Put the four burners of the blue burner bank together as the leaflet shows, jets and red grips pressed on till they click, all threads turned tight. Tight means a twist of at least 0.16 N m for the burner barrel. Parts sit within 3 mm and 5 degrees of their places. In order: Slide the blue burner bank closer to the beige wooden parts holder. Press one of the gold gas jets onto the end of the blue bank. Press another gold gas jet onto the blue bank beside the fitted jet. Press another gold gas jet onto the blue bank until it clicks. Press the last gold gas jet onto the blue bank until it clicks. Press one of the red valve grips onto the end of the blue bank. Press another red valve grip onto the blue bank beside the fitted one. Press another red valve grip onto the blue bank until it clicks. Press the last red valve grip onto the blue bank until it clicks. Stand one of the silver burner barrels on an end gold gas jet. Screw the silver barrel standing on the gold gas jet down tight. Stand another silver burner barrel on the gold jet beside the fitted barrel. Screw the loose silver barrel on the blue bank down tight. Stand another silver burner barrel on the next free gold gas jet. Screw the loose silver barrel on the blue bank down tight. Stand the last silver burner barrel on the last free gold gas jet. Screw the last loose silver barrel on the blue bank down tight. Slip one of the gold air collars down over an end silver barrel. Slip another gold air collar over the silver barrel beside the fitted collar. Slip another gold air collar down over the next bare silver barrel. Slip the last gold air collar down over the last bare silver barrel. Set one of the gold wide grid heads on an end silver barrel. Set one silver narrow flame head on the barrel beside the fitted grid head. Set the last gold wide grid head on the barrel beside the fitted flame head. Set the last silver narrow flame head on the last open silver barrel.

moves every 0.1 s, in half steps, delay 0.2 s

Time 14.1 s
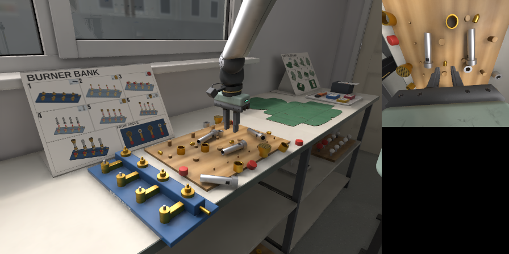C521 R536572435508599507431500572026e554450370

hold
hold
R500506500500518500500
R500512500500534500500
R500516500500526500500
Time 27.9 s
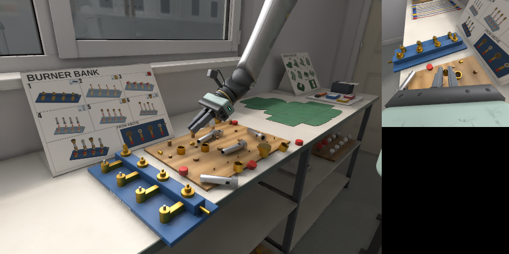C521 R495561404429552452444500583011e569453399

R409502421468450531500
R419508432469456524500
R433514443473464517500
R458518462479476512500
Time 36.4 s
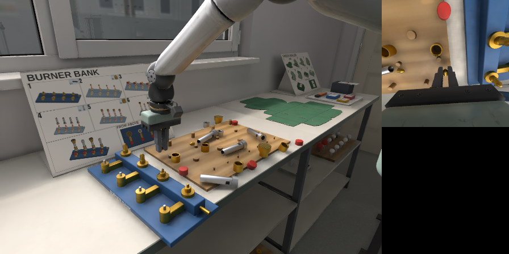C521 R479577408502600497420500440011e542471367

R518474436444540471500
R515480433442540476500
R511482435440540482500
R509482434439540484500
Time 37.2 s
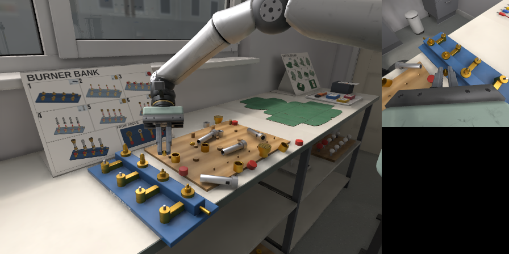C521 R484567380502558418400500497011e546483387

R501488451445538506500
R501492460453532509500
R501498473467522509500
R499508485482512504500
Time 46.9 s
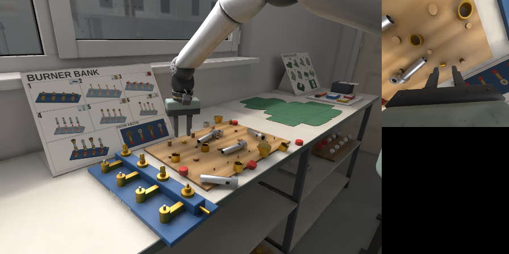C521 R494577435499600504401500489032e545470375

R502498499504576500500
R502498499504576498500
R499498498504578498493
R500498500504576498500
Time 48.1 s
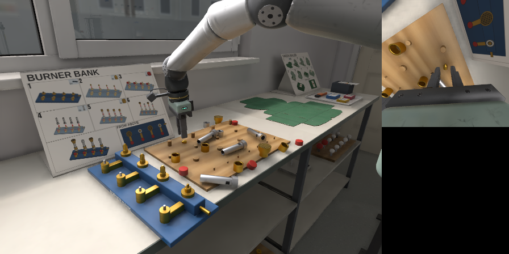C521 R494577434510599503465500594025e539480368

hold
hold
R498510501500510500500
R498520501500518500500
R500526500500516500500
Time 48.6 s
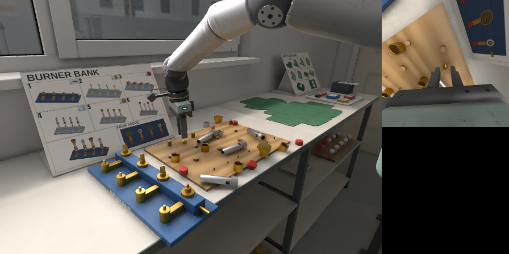C521 R494578434510599503468500595025e539481368

R502526499500510500500
R500520500
R498514501e496514497
R500508500
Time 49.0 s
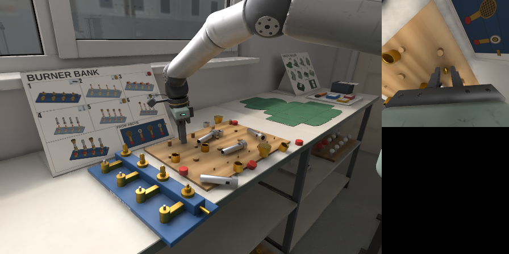C521 R494583434510599502476500597025e539485369

hold
hold
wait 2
R500500500500500500474
hold
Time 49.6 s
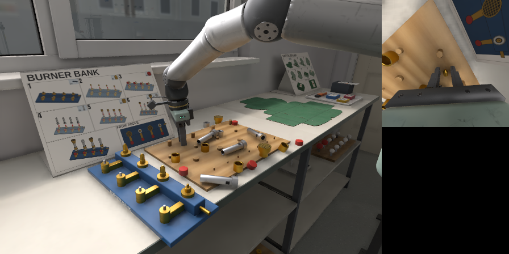C521 R494584434510599502476500597025e538486369

hold
hold
R499490498
R500476496499498503500
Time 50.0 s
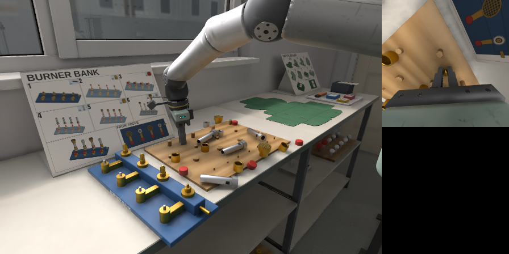C521 R494584434510599502476500597011e538486369

R500460476496490515500
R499450441489478532500
R497450410482468546500
R498462397477464551500
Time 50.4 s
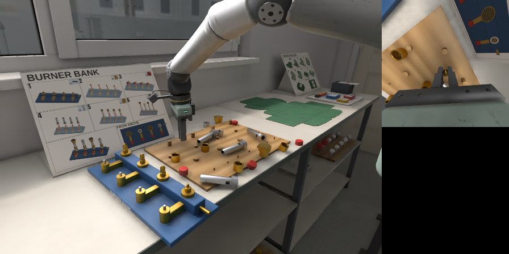C521 R494576428497600499468500595011e541472365

R501472391471462551500
R501476386465460552500e561436559
R503478386461460549500
R502480384458460547500
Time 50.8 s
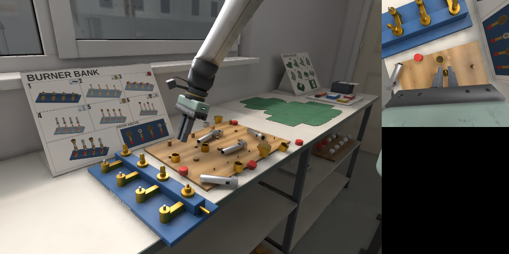C521 R494569404463589473442500581011e555450372

R505480385453460546500
R510484387451460541500
R511486388448460536500
R514490389445460533500
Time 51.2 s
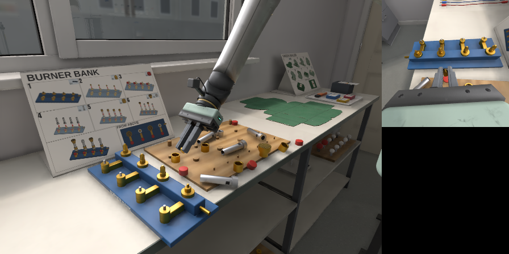C521 R495565378452559435420500560011e559453385

R515492402448464527500
R517496419456470519500
R513504443467480514500
R506512471481488507500
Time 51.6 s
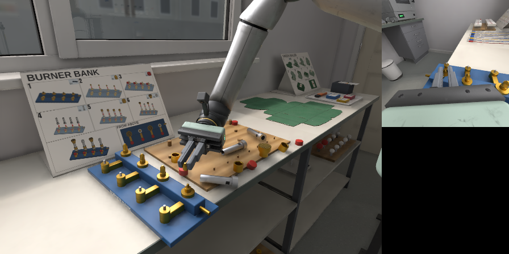C521 R499563356465520409407500536011e554469393

R503512488492494502500
hold
hold
hold
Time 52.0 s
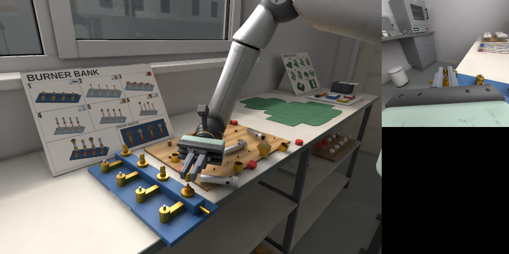C521 R500565352470510405405500530011e552476394

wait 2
R500504500
R500508500
R498514501
R500514500
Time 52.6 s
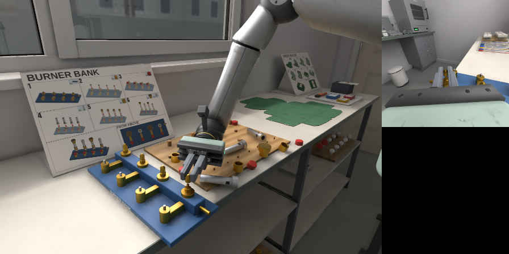C521 R500566352470511405405500530011e552477395

R500510500
hold
hold
hold
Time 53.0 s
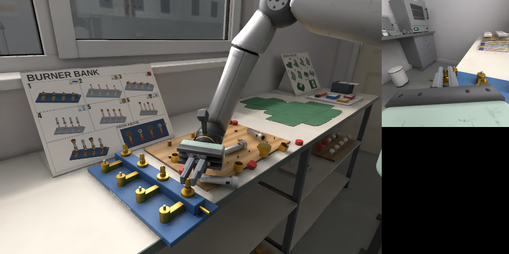C521 R499568352470510405405500530011e552479395

R501508502
R501516502
R499520503
R499526503
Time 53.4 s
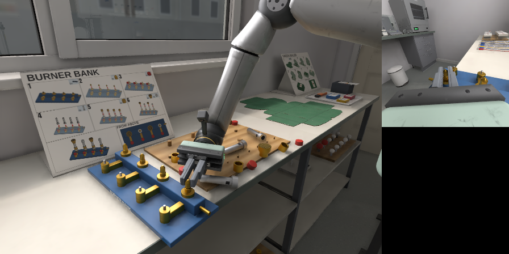C521 R499568352470509405405500530011e552480395

R499526503
hold
hold
hold
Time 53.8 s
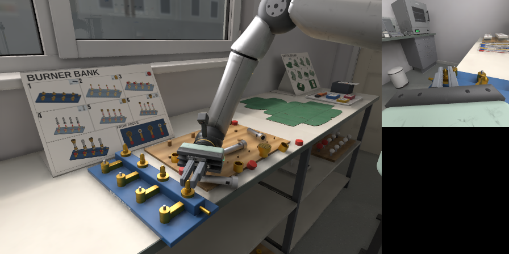C521 R499569352470507405405500530011e551482396

R499512503504500498500
R500502500500500500513
R500500500
hold
hold
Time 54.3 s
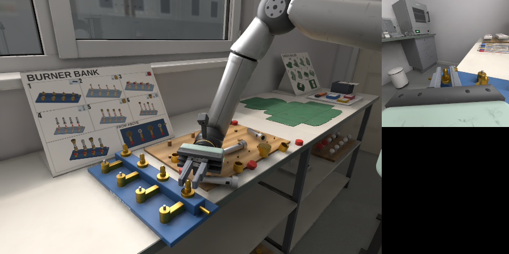C521 R499569352470506405405500530024e552482396

R498498501
R500482500
R500468504504500498500
R498474528523496493500
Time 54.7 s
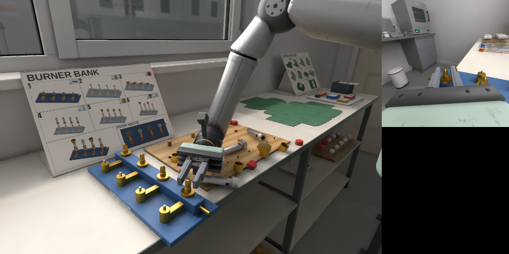C521 R499567352470507405405500530024e552480396

R494490552547492487500
R493506570563488483500
R493518579569488483516
R491524584572488484500e488452428
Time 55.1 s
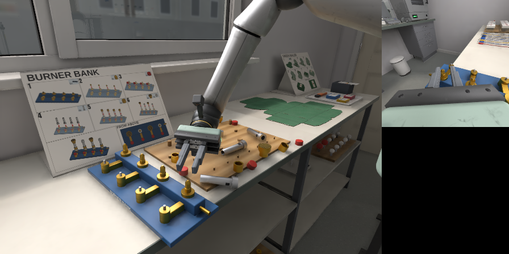C521 R499564362477538411403499524024e553466388

R491528584572488484500
R493532574563490488500
R494534563551492491500
R497534539533494495500
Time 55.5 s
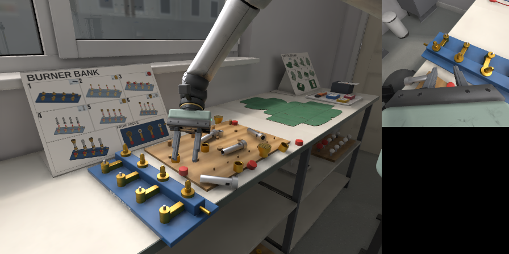C521 R497570380490580441401500516040e550458374

R499528516514498498500
R502518504
R500506500
hold
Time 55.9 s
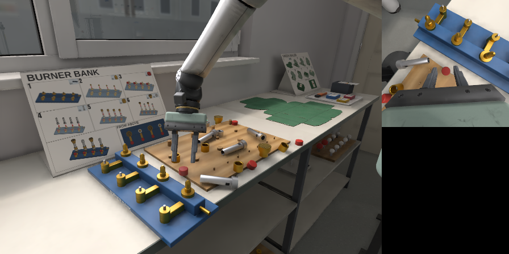C521 R496576385494588453401500514040e548460370

hold
hold
R499510498
R499520498
R500526500
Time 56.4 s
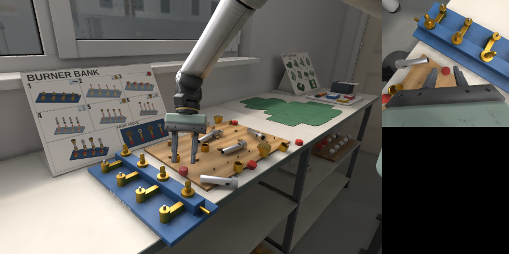C521 R496577385494588453401500514040e548460371

R500526500
R500522500
R500514500
R500508500
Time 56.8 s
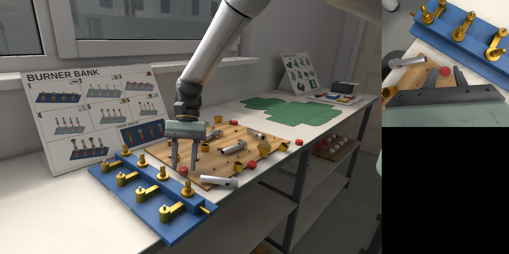C521 R496582385494588453401500514040e546464372

hold
hold
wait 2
R500500500500500500460
hold
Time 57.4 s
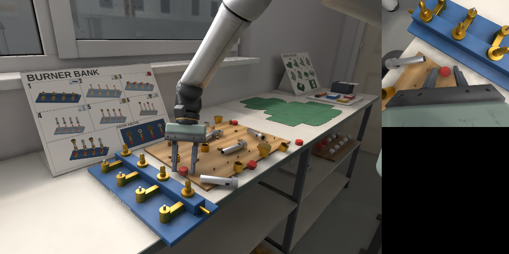C521 R496583385494588453401500514040e546465372

hold
hold
R500490500
R500472500
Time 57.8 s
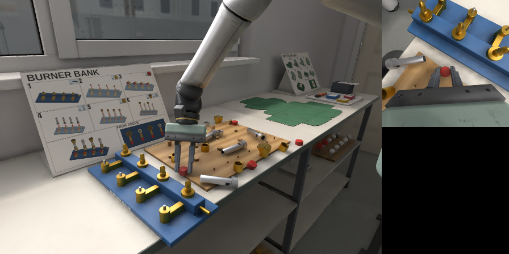C521 R496583385494588453401500514025e546465372

R489448501500502500500
R469420499500508500500
R440416500500516500500
R409432499500524500500
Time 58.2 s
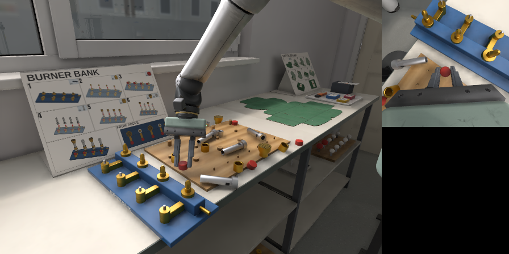C521 R494574385493588453401500516025e549458370

R386456499500532500500
R376476499500536500500
R373494498499536503500
R372512501499536503500
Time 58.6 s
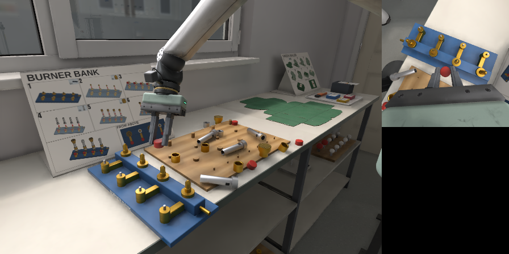C521 R473561385484588456406501535025e545464367

R387528500501532502500
R411544500501524502500
R443546501499516503500
R475540503
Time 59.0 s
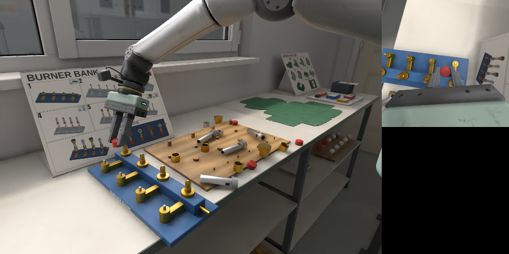C521 R447564385474588461418501557025e538486369

R495524503
R500510500500502500500
hold
hold
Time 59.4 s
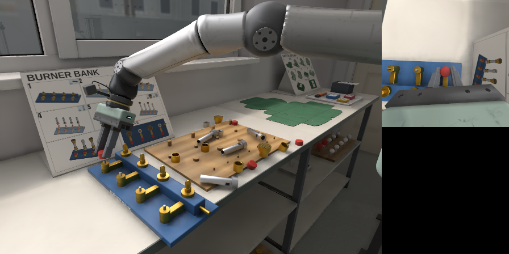C521 R442571385471588462421500561025e538493370

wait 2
R500504500
R500510500
R500516500
R500518500
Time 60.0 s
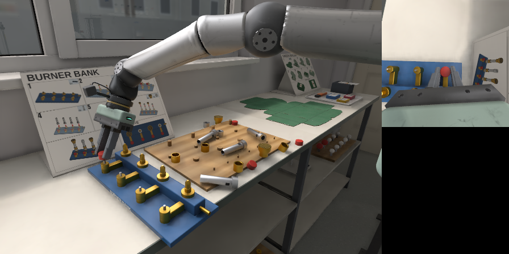C521 R442572385471588462421500561025e537494370

R500522500
R500528500
R500528500
R500534500
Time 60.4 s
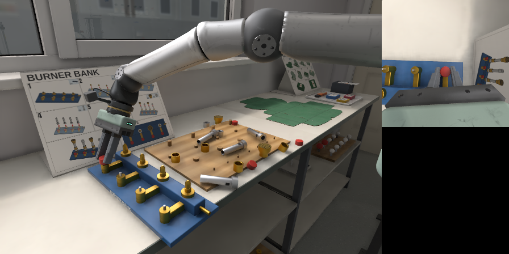C521 R442575385471588462421500561025e537497371

R501536502
hold
hold
R500520500502500499500
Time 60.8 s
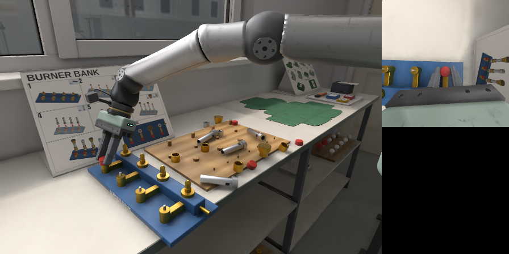C521 R442575385470587462421500561025e538497371

R500504500500500500513
R500500500
hold
hold
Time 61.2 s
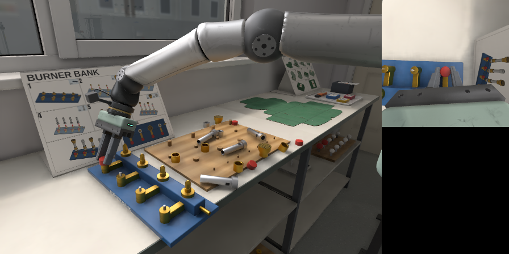C521 R442575385470587461421500561038e538496371

R500496500
R500484500
R504466500502498499500
R529448501503488496500
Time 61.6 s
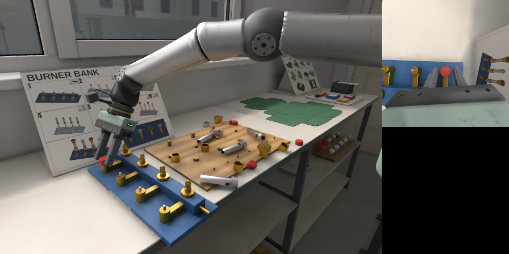C521 R442575385470587461421500561038e538494371

R561436502506474493503
R593448505508458489500e513414476
R615468505512448488500
R625480507514444487500
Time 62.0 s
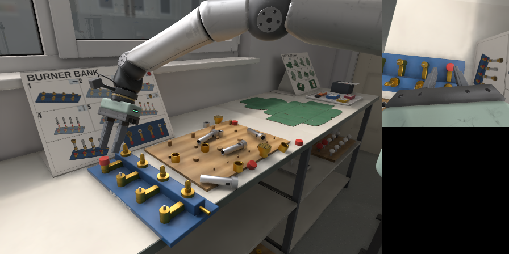C521 R451563385479589461413501549041e540478367

R629486510515442489500
R629494510515442490500
R629498510516442492500
R628502512519442493500
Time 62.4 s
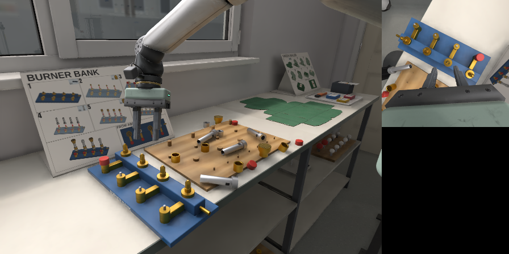C521 R479559387502594467401505509041e545460361

R626506513520440495500
R623510512519440498500
R622514515517442499500
R620520514518442500500
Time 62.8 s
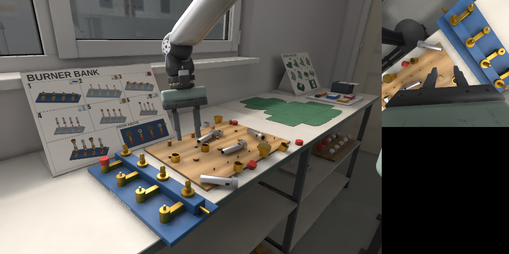C521 R507560389515598484406509467041e554444353

R617524513519442502500
R612534513518444505500
R603542511514446507500
R579550507511458504500
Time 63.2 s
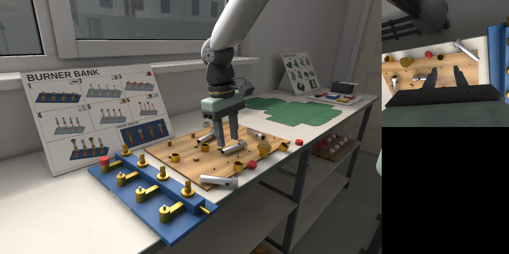C521 R533564392516599505429515431041e563434350

R552552506506474504500
R528544502504486503500
R512528501
R502514499
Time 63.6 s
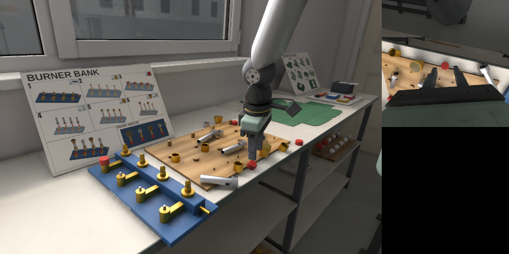C521 R548575394509598515449517415041e563435355

hold
hold
hold
hold
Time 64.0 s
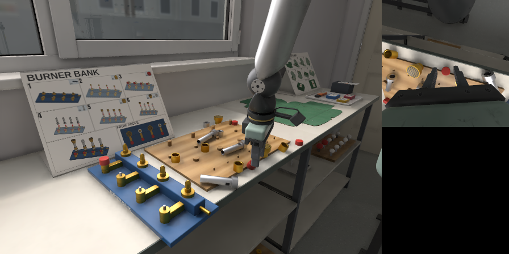C521 R549578394509598515450518415041e562436355

R495508504497500499500
R493516508496500497500
R494520510
R493520508
R492516506
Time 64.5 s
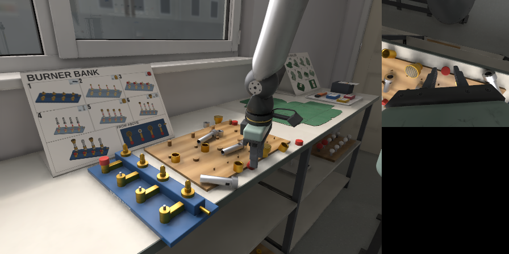C521 R548580395510599514450517415041e559439358

R494512505
hold
hold
hold
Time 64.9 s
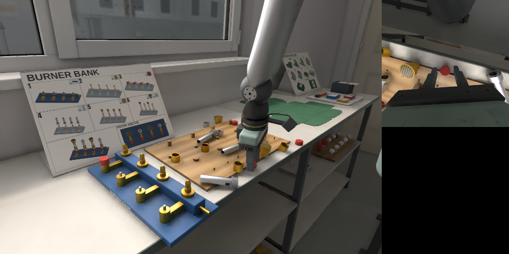C521 R547584396510598514450517415041e558442359

hold
hold
R500500500500500500460
hold
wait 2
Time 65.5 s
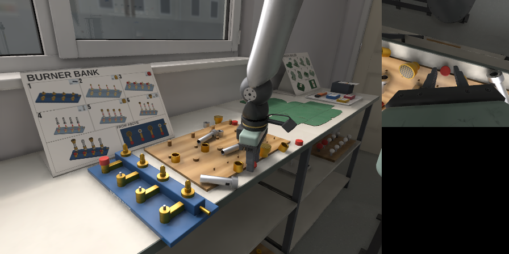C521 R547584396510599514450517415025e558441359

R499492498
R500478496
R485460492496506497500
R454444487494518496500
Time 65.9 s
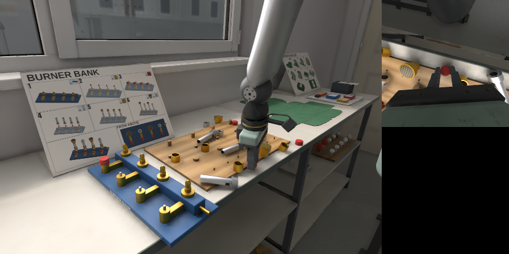C521 R547582396510599514450517415024e559440358

R425444478490528494500
R407454471488532493500
R395466470486536493500
R390474468487538495500
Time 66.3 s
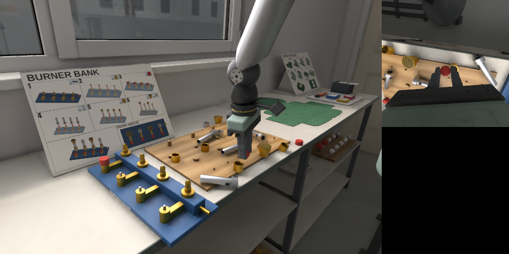C521 R535571392515599506438514423024e560438352

R389482466485538496500
R389486466483538497500
R388488469484538499500
R386492465485538501500
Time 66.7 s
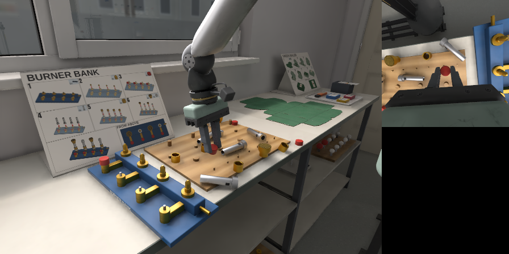C521 R510565385519598490419510442024e551448352

R384496466483538501500
R385498468483538501500
R385500468484538503500
R385504468485538505500
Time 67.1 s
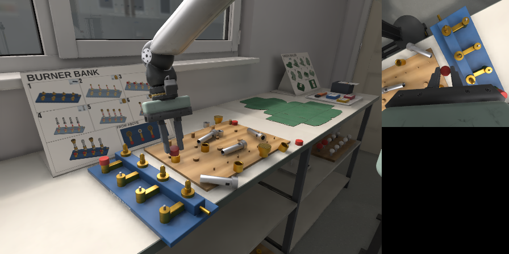C521 R485563377515595474406506467024e543463357

R400514476487532506500
R428526483489524505500
R457532489493514503500
R481530498
